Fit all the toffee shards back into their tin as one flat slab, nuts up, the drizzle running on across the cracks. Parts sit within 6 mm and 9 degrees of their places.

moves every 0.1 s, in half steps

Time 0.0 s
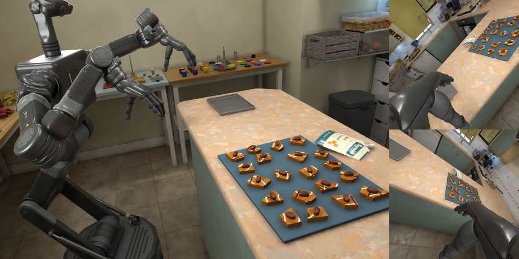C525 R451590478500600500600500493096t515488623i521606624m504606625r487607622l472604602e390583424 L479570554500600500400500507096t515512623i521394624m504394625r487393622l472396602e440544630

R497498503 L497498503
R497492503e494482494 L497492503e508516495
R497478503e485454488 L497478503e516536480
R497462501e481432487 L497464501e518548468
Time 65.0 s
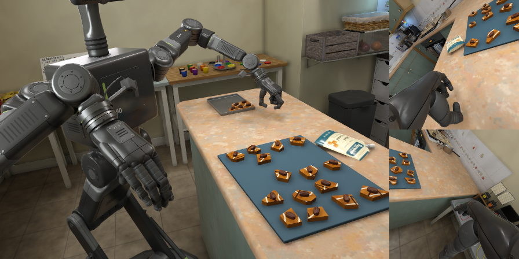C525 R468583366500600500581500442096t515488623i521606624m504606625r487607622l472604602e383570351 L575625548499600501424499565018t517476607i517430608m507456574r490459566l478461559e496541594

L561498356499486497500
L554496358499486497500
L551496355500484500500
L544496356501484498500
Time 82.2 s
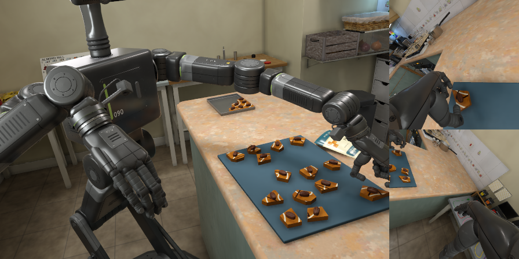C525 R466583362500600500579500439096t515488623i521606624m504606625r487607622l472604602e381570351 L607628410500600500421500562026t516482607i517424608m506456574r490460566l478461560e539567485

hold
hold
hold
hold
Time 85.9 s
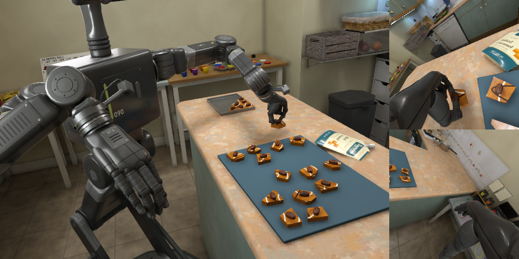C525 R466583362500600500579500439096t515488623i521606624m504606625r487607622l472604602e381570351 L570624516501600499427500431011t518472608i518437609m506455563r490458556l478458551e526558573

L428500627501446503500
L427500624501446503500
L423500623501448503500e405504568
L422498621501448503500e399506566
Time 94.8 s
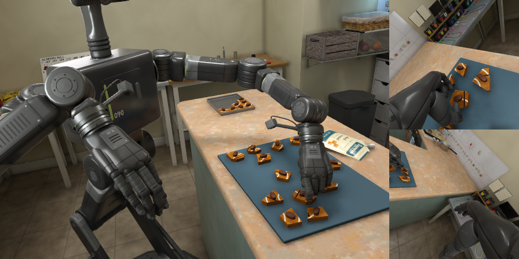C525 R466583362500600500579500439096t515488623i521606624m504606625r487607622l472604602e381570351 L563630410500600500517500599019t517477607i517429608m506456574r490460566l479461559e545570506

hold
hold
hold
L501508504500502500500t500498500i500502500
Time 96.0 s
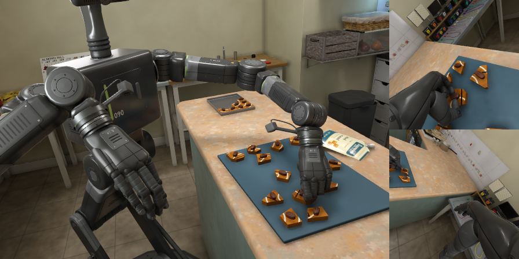C525 R466583362500600500579500439096t515488623i521606624m504606625r487607622l472604602e381570351 L563633411500600500517500598005t517469607i518442608m506456574r490460566l479461559e545572507

Lt500496500i501505500
Lt500500499i500501499
L499492502t501497498i501504497m500500499r500500498l500499499
L499482502t501494496i501506495m500500497r500500497l501500497
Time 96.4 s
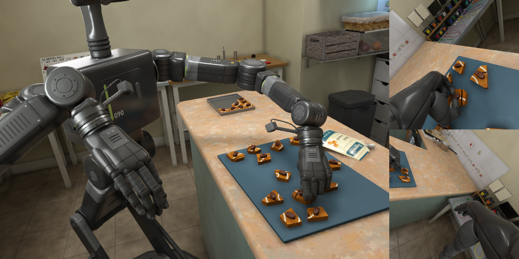C525 R466583362500600500579500439096t515488623i521606624m504606625r487607622l472604602e381570351 L563633411500600500517500598003t518468606i518443608m506456573r490460565l479461559e545572507

L500466517500496500500t501493497i501507496r500500497l501500497
L501454543500486500500t500493497i501509496m500500497r500500497l501499497e510464548
L505454580500474500500i502509496m500500497r500500497l501500498e511454591
L508464613500462500500m500500497r500500497l500500498
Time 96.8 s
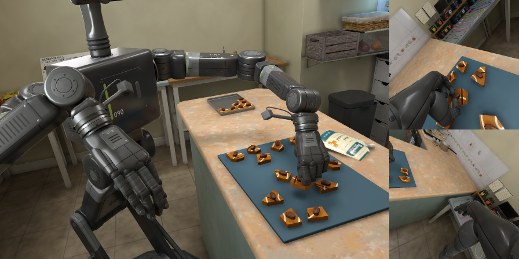C525 R466583361500600500579500439096t515488623i521606624m504606625r487607622l472604602e381570351 L563625420500600500506500600002t518467607i519443609m507456569r490460561l479461555e546566515

L508484635500454500500t500493496i502509495m500500497r500500497l500500498
L509492639500452500500
L507496643500450500500m500500497r500499497l500499498
L506498641499452502500
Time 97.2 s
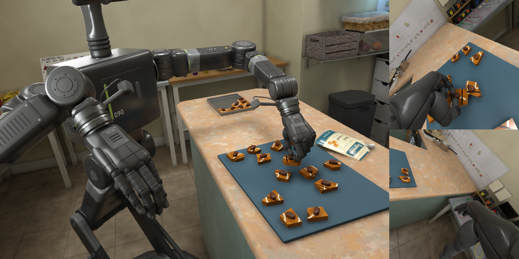C525 R466583362500600500579500439096t515488623i521606624m504606625r487607622l472604602e381570351 L565624447501600500474501597002t518467607i519443609m507456566r490459558l479460552e543561542

L502498641501450503500m500500497
L500500640502452501500m500499498r500499499l500499499
L499498642502450501500
L499498642500450500500
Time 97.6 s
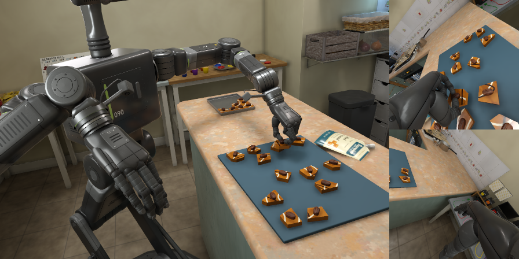C525 R466583362500600500579500439096t515488623i521606624m504606625r487607622l472604602e381570351 L565624474501600500445501583003t518467607i519443609m507455563r490458557l478459551e532560566

L498498640500450500500m500499499r499499499
L494500640502450501500
L492498640502450501500
Re502500501 L490498639502452501500e399490574
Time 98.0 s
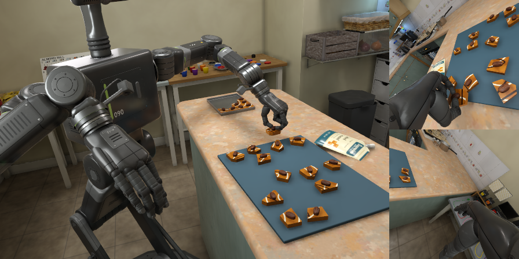C525 R466583362500600500579500439096t515488623i521606624m504606625r487607622l472604602e381570351 L564624501501600500420501560003t518467607i519443609m507454562r490458556l478459551e514558584

L488500638500452500500
L484500637499452502500
L480500635499450502500
L480498637502450501500e390492539
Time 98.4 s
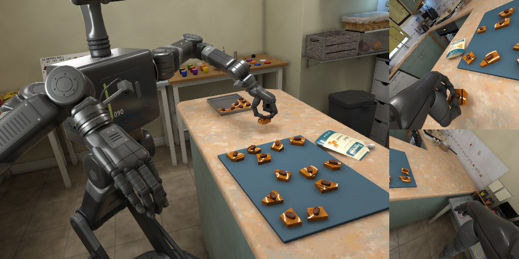C525 R466583362500600500579500439096t515488623i521606624m504606625r487607622l472604602e381570351 L561624528500600499405500531003t518467607i519443609m507454562r490458556l478459551e493556595

L476498636502450501500e391492530
L476498636502452501500e397496520
L474498635500452500500e400496512
L472500635500452500500
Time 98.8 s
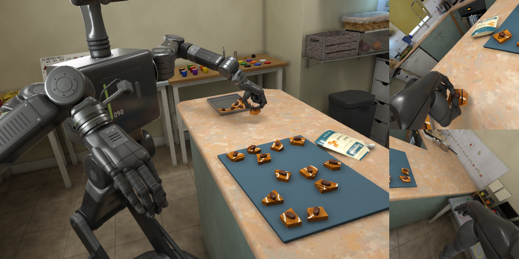C525 R466583362500600500579500439096t515488623i521606624m504606625r487607622l472604602e381571351 L556624555500600499400500499003t518467607i519443609m507454562r490458556l478459551e472555600

L468500635500450500500
L467500633502450501500
L466500634502450501500e425496496
L465498632502452501500e439500493
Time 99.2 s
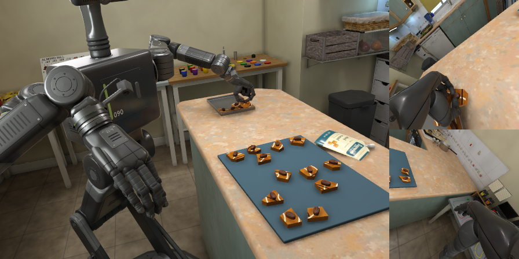C525 R466583362500600500579500439096t515488623i521606624m504606625r487607622l472604602e381570351 L549624581501600499406500467003t518467607i519443609m507454562r490458556l478459551e456553600

L463498631500452500500e441504491
L462500629500452500500
L465506619502456501500
L471512604501460503500e486486497
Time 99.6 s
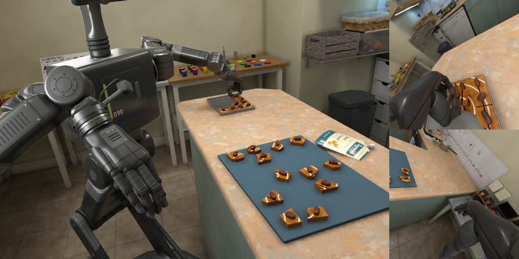C525 R466583362500600500579500439096t515488623i521606624m504606625r487607622l472604602e381570351 L541625605501600500420500440003t518467607i519443609m507454562r490458556l478459551e447554598

L479518575502472501500e503476499
L488520545500482500500e506476500
L495516519e508486501
hold
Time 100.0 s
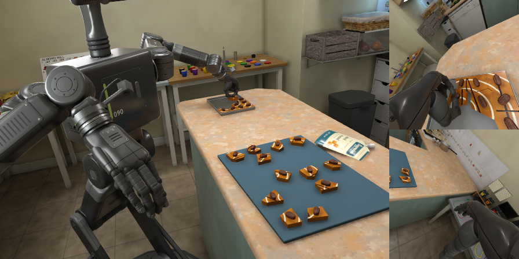C525 R466583362500600500579500439096t515488623i521606624m504606625r487607622l472604602e381570351 L539629614500600499427500431003t518467607i519443609m507454562r490458556l478459551e448550598

L500500500502500501500
hold
hold
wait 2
L502496494
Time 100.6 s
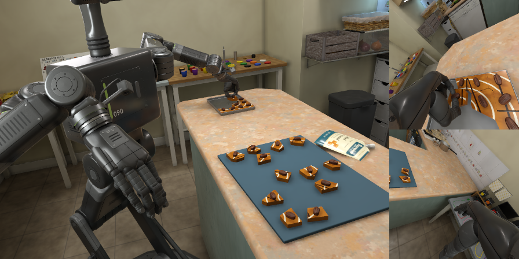C525 R466583362500600500579500439096t515488623i521606624m504606625r487607622l472604602e381570351 L539629614500600500427500431003t518467607i519443609m507454562r490458556l478459551e448550598

L501496492
hold
L501498496
hold
hold
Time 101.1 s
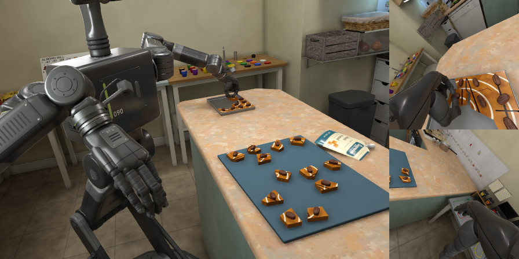C525 R466583362500600500579500439096t515488623i521606624m504606625r487607622l472604602e381570351 L539629614500600500427500431003t518467607i519443609m507454562r490458556l478459551e448550598

L503504499e500498500
L503512499501502498500e506494500
L503518499e508492501
L503520499e510492502
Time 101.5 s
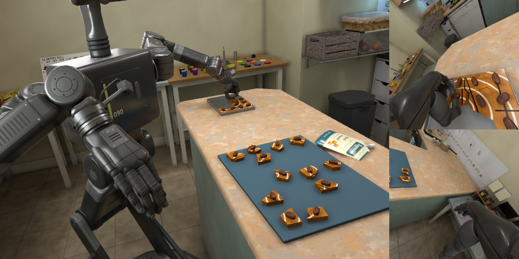C525 R466583362500600500579500439096t515488623i521606624m504606625r487607622l472604602e381570351 L539632614501600500427501432003t518467607i519443609m507454562r490458556l478459551e449549599

L503516499e516492502
L503514497e516490502
L503508497e515488501
L501506496e513490500
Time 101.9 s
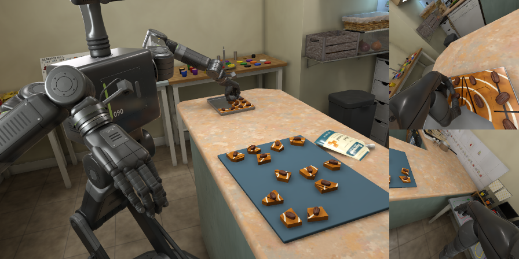C525 R466583362500600500579500439096t515488623i521606624m504606625r487607622l472604602e381570351 L540634614501600500427501432003t518467607i519443609m507454562r490458556l478459551e452548599

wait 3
L501498498
hold
Lt500496498i500505497
L501500498t500500499i500501500
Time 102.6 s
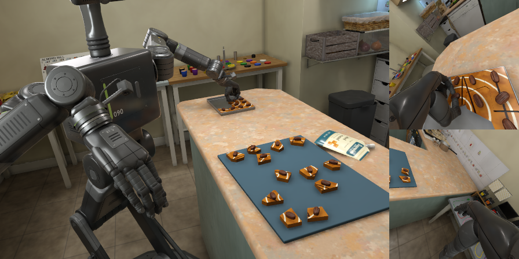C525 R466583362500600500579500439096t515488623i521606624m504606625r487607622l472604602e381570351 L540635614501600500427501432003t518467607i519443609m507454562r490458556l478459551e453547599

Lt500501500i500499500
Lt500502500i500498500
L501496498t500503501i500497500
L501494498t500504501i500497500
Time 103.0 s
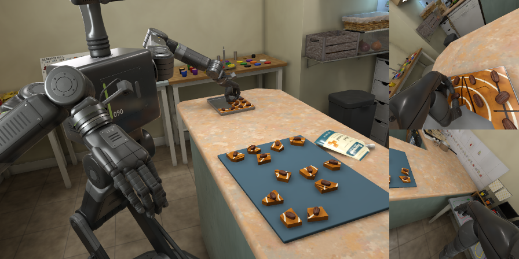C525 R466583362500600500579500439096t515488623i521606624m504606625r487607622l472604602e381570351 L540635614501600500427501432007t518470607i518440609m507454562r490458556l478459551e453547599

L501486498t499508500i499491500m500501504r500501502l500501502
L501476498t499508500i499490499m500501506r500502506l501502505
L504464482500502500500t499504499m500500506
L514458456500504500500i499497499m500500506l500501502
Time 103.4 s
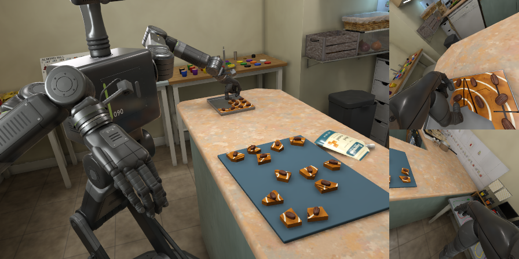C525 R466583362500600500579500439096t515488623i521606624m504606625r487607622l472604602e381570351 L540630612501600500426501433020t517477607i518430608m507455569r490460562l479461556e453544598

L525462420500508500500m500501505r500500502l500500502
L537472386500512500500t500499500m500501504r500500502
L541486364500514500500
L542494356502514501500m500500501r500500502l501500502
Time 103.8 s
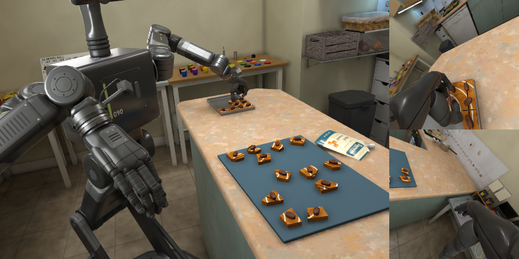C525 R466583362500600500579500439096t515488623i521606624m504606625r487607622l472604602e381570351 L547626591501600500421501438018t517476607i517430607m507456573r490460564l478461557e458543599

L541498353500514500500r500500502e579528505
L541498353500516500500e591532501
L536498354499516502500r500500501l500500501e602532495
L533498352499516502500e611530487
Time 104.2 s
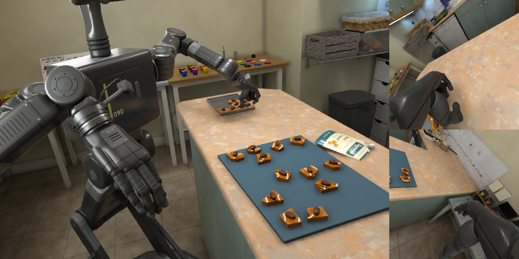C525 R466583362500600500579500439096t515488623i521606624m504606625r487607622l472604602e381570351 L554625563501600500415501447018t517476607i517430607m507456574r490460566l479461559e475549599

L529498351500514500500
L527498350500514500500
L523498349500516500500
L517500349500516500500
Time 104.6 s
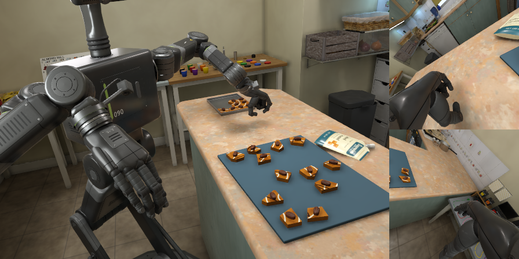C525 R466583362500600500579500439096t515488623i521606624m504606625r487607622l472604602e381570351 L559625535501600500411501455018t517476607i517430607m507456574r490460566l478461560e499554593

L511498347500516500500
L506498349500514500500
L502498349499514502500
L495500349500516500500
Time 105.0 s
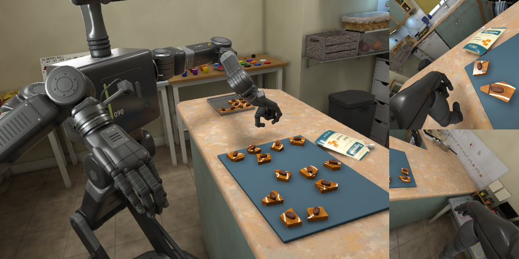C525 R466583362500600500579500439096t515488623i521606624m504606625r487607622l472604602e381570351 L560625506500600500407500464018t517476607i517430607m507456574r490460566l478461560e523560576

L489498349500516500500e594520377
L485498350500516500500e582516368
L480498350500516500500e570510361
L476500351500516500500
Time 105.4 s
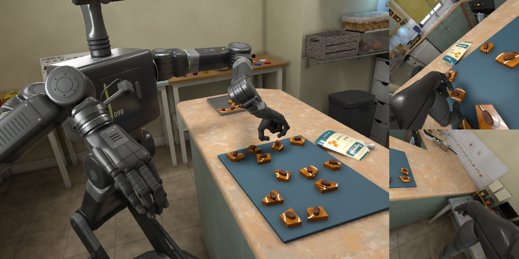C525 R466583362500600500579500439096t515488623i521606624m504606625r487607622l472604602e381570351 L558625477500600501403500474018t517476607i517430607m507456574r490460566l478461560e540564551

L471500351500516500500
L468496350498514499500
L464498355498514499500e515512359
L460498358498514499500e503506358
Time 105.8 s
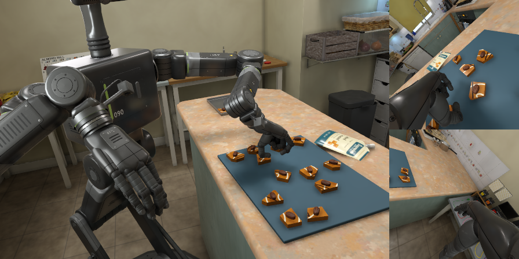C525 R466583362500600500579500439096t515488623i521606624m504606625r487607622l472604602e381570351 L552625448500600500401501483018t517476607i517430607m507456574r490460566l478461560e546567523

L458498357500516500500e492506363
L458500357500516500500e481506365
L461506369497514501500
L465512387498512499500
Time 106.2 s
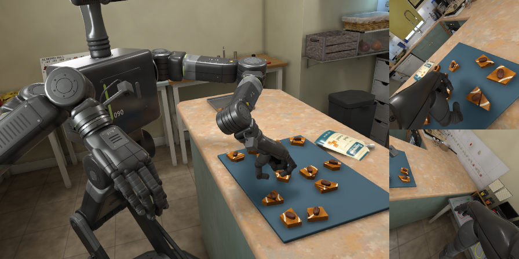C525 R466583362500600500579500439096t515488623i521606624m504606625r487607622l472604602e381570351 L544626421500600501400500493018t517476607i517430607m507456574r490460566l478461560e543568497

L474518420498508499500
L483522453498506499500
L494520483
hold
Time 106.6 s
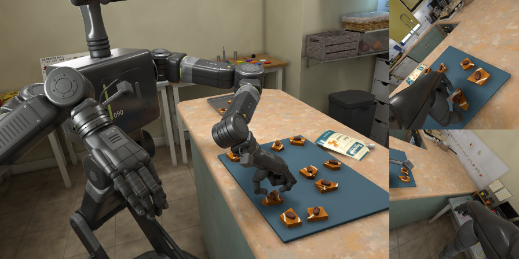C525 R466583362500600500579500439096t515488623i521606624m504606625r487607622l472604602e381570351 L541630412500600500400500496018t517476607i517430607m507456574r490460566l478461560e539571487

hold
hold
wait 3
L501498504
L500498506
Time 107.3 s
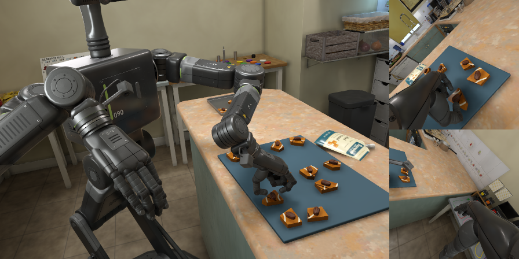C525 R466583362500600500579500439096t515488623i521606624m504606625r487607622l472604602e381570351 L541630412500600500400500496018t517476607i517430607m507456574r490460566l478461560e539572487

hold
L498498506
hold
hold
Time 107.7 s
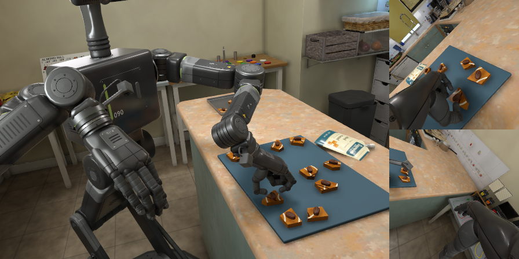C525 R466583362500600500579500439096t515488623i521606624m504606625r487607622l472604602e381570351 L541630413500600500400500496018t517476607i517430607m507456574r490460566l478461560e539572487

L501508504t500499500i500501500
L502516505t501495500i501505500
L502516505
L501508503i500505500
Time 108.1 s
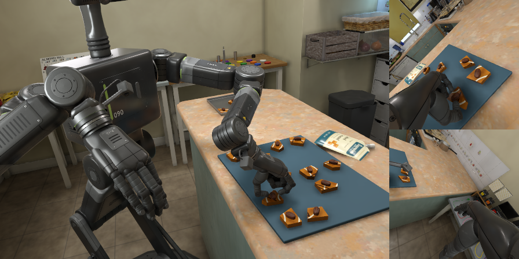C525 R466583362500600500579500439096t515488623i521606624m504606625r487607622l472604602e381570351 L541633413500600500400500496012t518472607i518434607m507456574r490460566l478461560e539573487

Li500505500
Lt500499500
Lt500498499i501505500
Lt500497499i501505500
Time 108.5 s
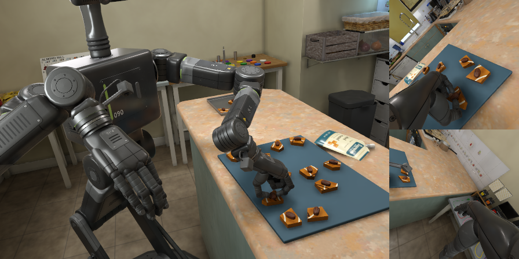C525 R466583362500600500579500439096t515488623i521606624m504606625r487607622l472604602e381570351 L541633413500600500400500496007t518470607i518439608m507456574r490460566l478461560e539573487

Lt500496500i501505500
Lt500496500i500505500
Lt500501500i500501500
L499492504t500498498i500503498m500500499r500500499l501500499
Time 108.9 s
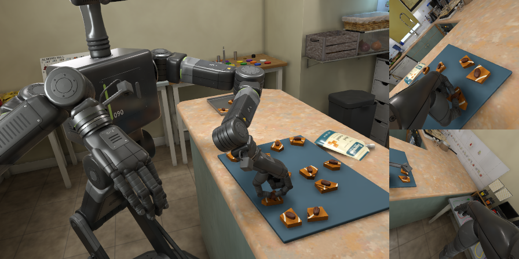C525 R466583362500600500579500439096t515488623i521606624m504606625r487607622l472604602e381570351 L541633413500600500400500496004t518468606i518443608m507456574r490460566l478461559e539573487

L499482504t500494497i501506496m500500497r500500497l501500497e503484499
L506466517t501493497
L517456540500498500500t501492497i502508496m500500497r500500497l501500497
L530456575500496500500i502509496m500500497r500500497l501500498
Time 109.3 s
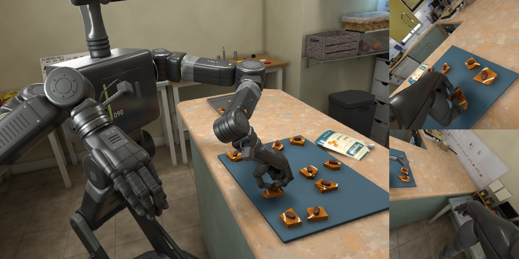C525 R466583361500600500579500439096t515488623i521606624m504606625r487607622l472604602e381570351 L543627417500600500400500495003t518467607i519443608m507456570r490460562l479461556e541570490

L540468606500494500500t500492496m500500497l500500498
L549480629500492500500m500500497r500500497l500500498e528484621
L552490638500490500500e520484631
L550496637499488502500m500500497r500499497l500499498e510482631
